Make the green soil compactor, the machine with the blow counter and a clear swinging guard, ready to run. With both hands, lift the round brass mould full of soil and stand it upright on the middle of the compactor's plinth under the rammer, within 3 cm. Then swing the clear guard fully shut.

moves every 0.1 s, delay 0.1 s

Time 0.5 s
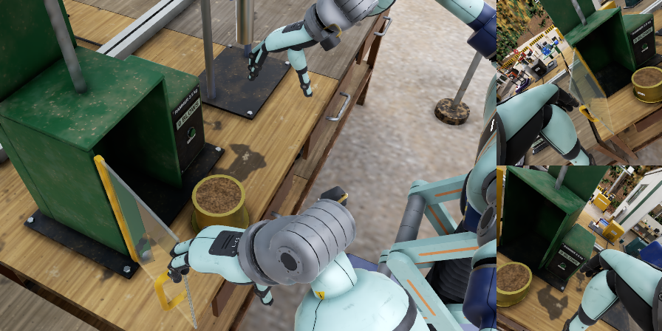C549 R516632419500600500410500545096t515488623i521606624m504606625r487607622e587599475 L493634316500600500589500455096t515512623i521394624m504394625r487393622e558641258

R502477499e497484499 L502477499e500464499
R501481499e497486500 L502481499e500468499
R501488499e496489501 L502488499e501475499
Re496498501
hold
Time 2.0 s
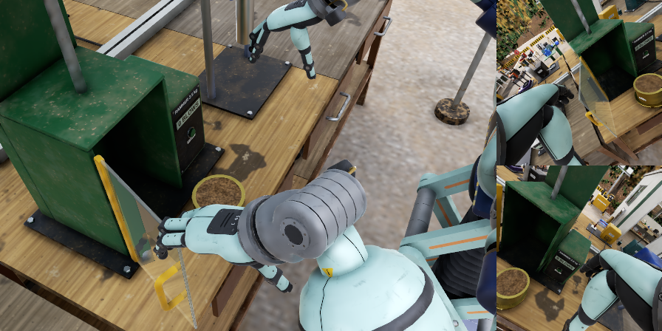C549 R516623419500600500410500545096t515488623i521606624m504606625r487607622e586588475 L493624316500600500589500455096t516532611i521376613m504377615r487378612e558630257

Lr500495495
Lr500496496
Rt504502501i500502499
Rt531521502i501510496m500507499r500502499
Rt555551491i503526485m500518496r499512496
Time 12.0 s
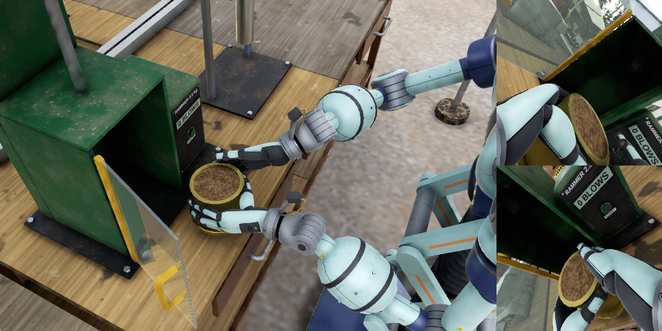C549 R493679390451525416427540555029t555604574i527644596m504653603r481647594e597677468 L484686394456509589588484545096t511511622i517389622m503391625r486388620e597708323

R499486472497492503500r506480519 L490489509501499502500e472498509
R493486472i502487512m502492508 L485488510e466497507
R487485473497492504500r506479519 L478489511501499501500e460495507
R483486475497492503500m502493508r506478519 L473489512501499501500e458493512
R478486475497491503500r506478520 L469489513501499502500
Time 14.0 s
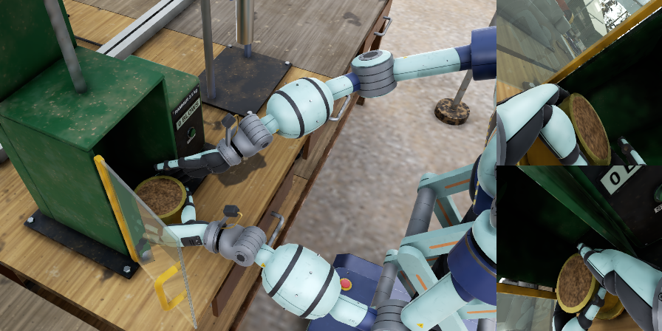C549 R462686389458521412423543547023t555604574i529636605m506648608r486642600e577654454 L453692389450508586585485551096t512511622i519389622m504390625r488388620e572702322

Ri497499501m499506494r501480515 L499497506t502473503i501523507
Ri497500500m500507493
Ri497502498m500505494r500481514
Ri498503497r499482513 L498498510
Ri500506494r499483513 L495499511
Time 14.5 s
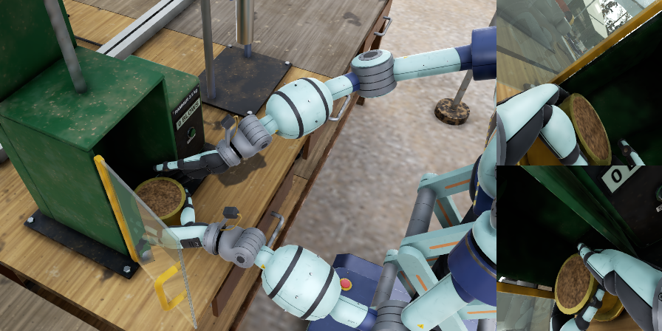C549 R462686388459522412422543547025t555604574i526635605m505653603r487640603e576654454 L453692388449508586585486551096t512512622i519387621m505391625r488388620e572702322

R517497489i501507493r498483513 L490501513
R524498492i501506494r497484512 L485501515500500499500
R534498495i501503497r497485513 L480501516
R542498498r496485512 L476501518500499498500
R546497503498497500500i501501499r497486511 L474501518500498498500
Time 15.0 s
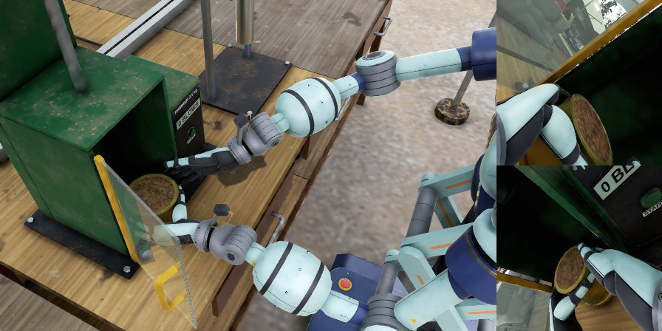C549 R468685390459523412421539547030t555604574i526644596m505654601r484640602e580658460 L449692390450507586585486551096t513514622i520389622m505393626r488391621e568701325

R548497512i500499500r498500500 L475501517
R548495520r500511492 L476501514500498498500
R546493525i500499501r501513490 L477501514
R543492529r501510491 L476501514
R541492532r500506494e530491540 L476501514500499498500
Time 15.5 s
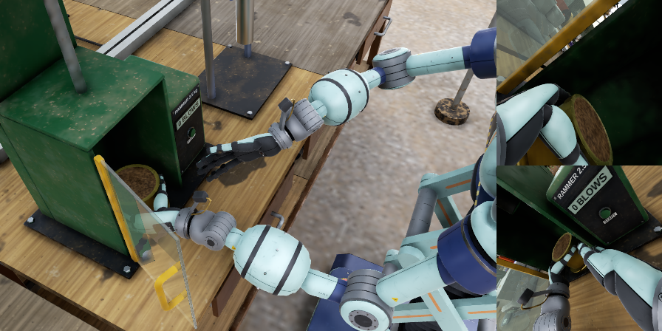C549 R493682399460522411420539545030t555604574i527644596m505653602r482639604e596668478 L436692397447507585584486553096t513515621i520390622m505394626r488391621e560697335

R536493532r500504495 L477501513
R531493529 L480501512
R525494524 L483501510
R519496520 L486501508
R513497515 L488501506
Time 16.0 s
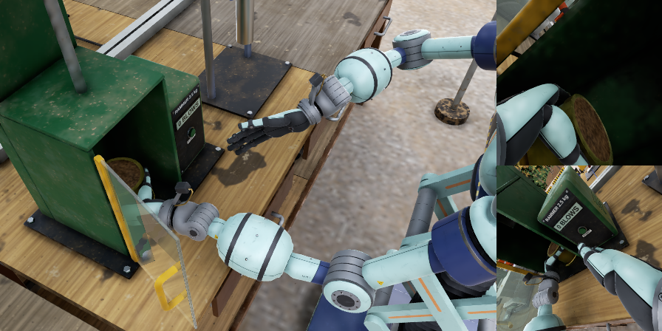C549 R509678415461522411419539545029t555604574i527643597m505653602r482644598e612665495 L428692402447507584583486554096t513515621i520390622m505394626r488391621e552691342

R509498510 L491501505
R505499505 L494501503
R502500501500499500500 L496501502
hold
hold
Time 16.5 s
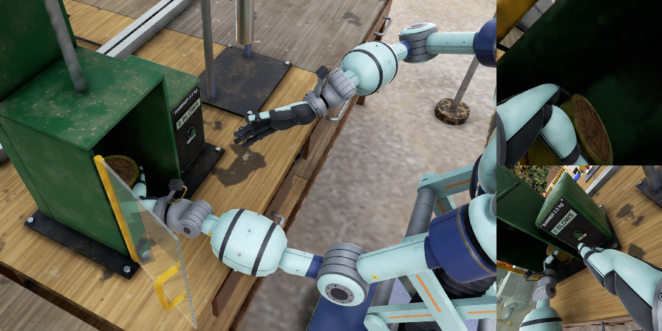C549 R512677419462521410419539544029t555604574i527643597m505653602r482645598e617663500 L425692404447507584583486554096t513515621i521390622m505393626r488391621e549689345

hold
hold
R500501499
R499502499
R499502499
hold
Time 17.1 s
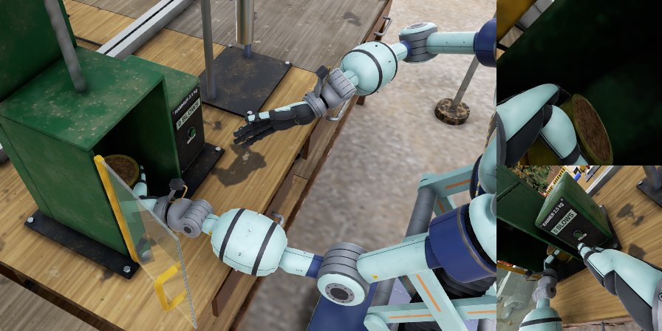C549 R512678419462521410419539544029t555604574i527643597m505653602r482645598e617663500 L425692404447507584583486554096t513515621i521390622m505393626r488391621e549689345

hold
Lt502471504i500522506m499512501
L500500497t501486503i500510503m500506500r500503501
L502498496t500499500i500501500m500499500r500499500
L503497495t500500499i500501500
L504496494t500500499i499500500m500499499r500499499
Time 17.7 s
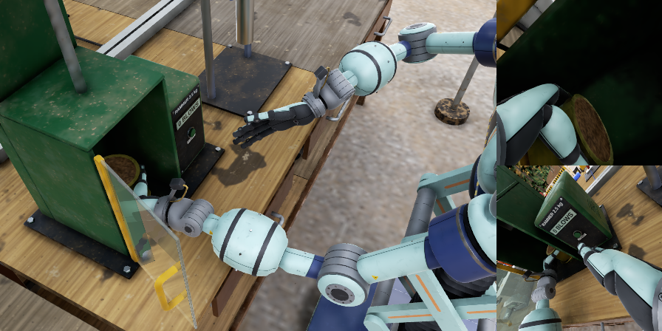C549 R512678419462521410419539544029t555604574i527643597m505653602r482645598e617663500 L425693404447508584583485554096t513517621i521388622m505392625r488390621e550689344

L505495494t501500500i500498499m500499499r500499499
L505496496t501501500i500494497m500498499r500498499
L507497496500500500500t501505497i500493495m500494497r500494497e495495499
L510498494500500501500t502507495i500494495m499491494r500493495
L518497490t504510494m499490493
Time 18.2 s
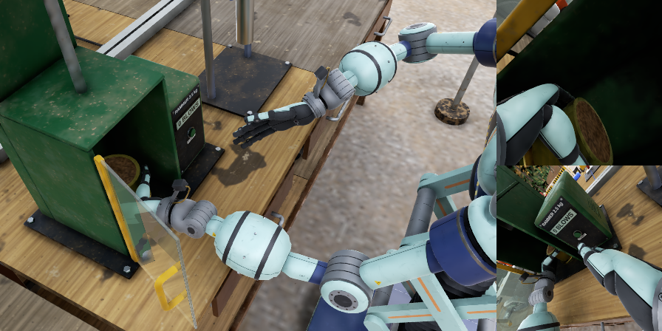C549 R512678419462521410419539544029t555604574i527643597m505653602r482645598e617663500 L427692402447508584583485554096t513519620i521387621m505389624r488387619e551690342

L526497487500499501500t500510493i500495494m499490492r499494494
L534494484t499510492i500488491m500490492r499492493
L539491481t499508493i500487490m500490492r499489491
L543485479501501499500m500493494e522513475
L544478479501503496500r500495495
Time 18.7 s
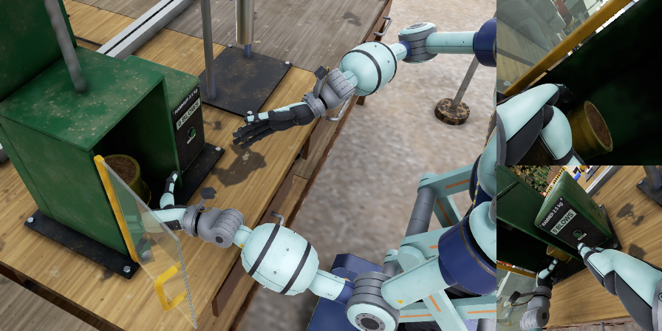C549 R512678419462521410419539544029t555604574i527643597m505653602r482645598e617663500 L443689394446508584583486555096t515535608i521372609m504372610r487373607e563699335

L542470481500507491500
L539465483500509488500t500500499
L537462482499511486500r500499500
L535461481498512485500
L533461478496512485500e471472459
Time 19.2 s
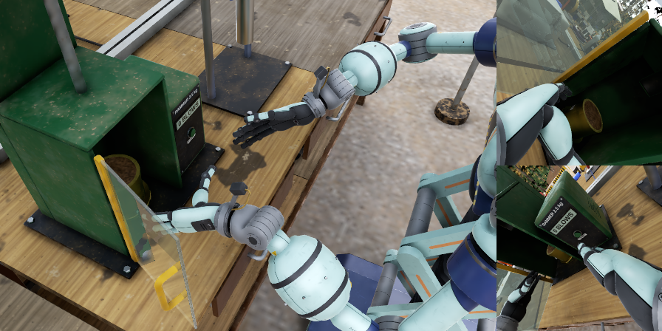C549 R512678419462521410419539544029t555604574i527643597m505653602r482645598e617663500 L463675386458516589585472545096t515536606i521370607m504369608r487369604e568699313

L533462475495512487500
L533464472495512488500
L533466470496512489500
L532468467496511491500
L532470465495510492500
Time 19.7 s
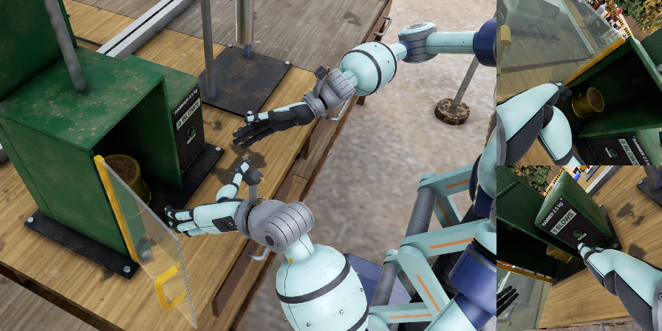C549 R512678419462521410419539544029t555604574i527643597m505653602r482645598e617663500 L481657374482530594584455531096t515536606i521370607m504369608r487369604e559685292

L531471462495510493500
L529471460496509494500
L527473459497509495500
L525475457498508496500
L520476453499507498500
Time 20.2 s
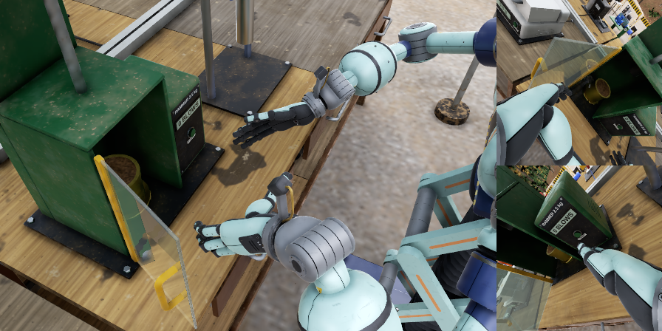C549 R512678419462521410419539544029t555604574i527643597m505653602r482645598e617663500 L498643355501538592582447521096t515536606i521370607m504369608r487369604e560674277

L514478450500506501500
L502482449503504504500
L489487451507501507500e506502497
L473493462510499510500e505503499
L462499477512498512500e499507507
